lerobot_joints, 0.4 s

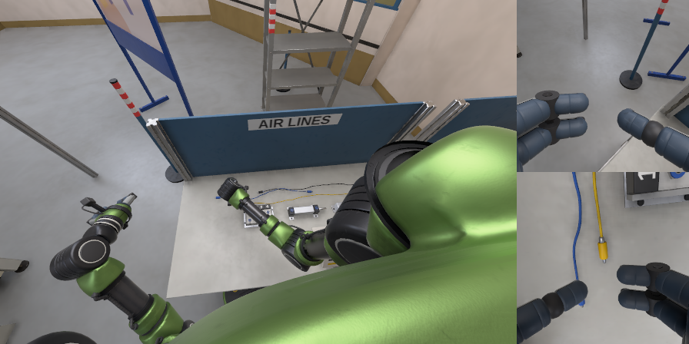R joints -24 1 95 -27 -65 -129, 511 -76 97, 3 6 -100, -93 36 0, 24, tips 0 -21 130, 12 20 131, -12 20 131. L joints 18 -11 144 36 -78 86, 507 310 400, 75 34 -57, 42 -91 0, 24, tips 0 21 129, 12 -20 130, -12 -20 130. Torso joints 816. Base. Camera 96 -30 949, 49 -24 -84, -44 -90 0
{"right_j1.pos": -23.6, "right_j2.pos": 1.1, "right_j3.pos": 94.7, "right_j4.pos": -27.1, "right_j5.pos": -65.4, "right_j6.pos": -129.2, "right_grip.pos": 19, "right_thumb_x.pos": 0.0, "right_thumb_y.pos": -21.3, "right_thumb_z.pos": 129.7, "right_index_x.pos": 11.5, "right_index_y.pos": 19.8, "right_index_z.pos": 130.7, "right_middle_x.pos": -11.5, "right_middle_y.pos": 19.8, "right_middle_z.pos": 130.7, "left_j1.pos": 18.4, "left_j2.pos": -11.2, "left_j3.pos": 144.1, "left_j4.pos": 35.7, "left_j5.pos": -77.6, "left_j6.pos": 86.0, "left_grip.pos": 19, "left_thumb_x.pos": 0.0, "left_thumb_y.pos": 20.7, "left_thumb_z.pos": 129.0, "left_index_x.pos": 11.5, "left_index_y.pos": -20.0, "left_index_z.pos": 130.2, "left_middle_x.pos": -11.5, "left_middle_y.pos": -20.0, "left_middle_z.pos": 130.2, "t1.pos": 815.9, "forward.pos": 0.0, "left.pos": 0.0, "turn_left.pos": 0.0}

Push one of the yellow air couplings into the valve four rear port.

{"right_j1.pos": -23.2, "right_j2.pos": 2.2, "right_j3.pos": 82.0, "right_j4.pos": -29.9, "right_j5.pos": -54.8, "right_j6.pos": -123.7, "right_grip.pos": 19, "right_thumb_x.pos": 0.0, "right_thumb_y.pos": -21.5, "right_thumb_z.pos": 129.8, "right_index_x.pos": 11.5, "right_index_y.pos": 19.7, "right_index_z.pos": 131.1, "right_middle_x.pos": -11.5, "right_middle_y.pos": 19.7, "right_middle_z.pos": 131.1, "left_j1.pos": 18.5, "left_j2.pos": -11.2, "left_j3.pos": 144.1, "left_j4.pos": 35.8, "left_j5.pos": -77.6, "left_j6.pos": 86.0, "left_grip.pos": 19, "left_thumb_x.pos": 0.0, "left_thumb_y.pos": 21.0, "left_thumb_z.pos": 129.1, "left_index_x.pos": 11.5, "left_index_y.pos": -20.3, "left_index_z.pos": 130.3, "left_middle_x.pos": -11.5, "left_middle_y.pos": -20.3, "left_middle_z.pos": 130.3, "t1.pos": 815.9, "forward.pos": 0.2, "left.pos": 0.1, "turn_left.pos": 0.0}
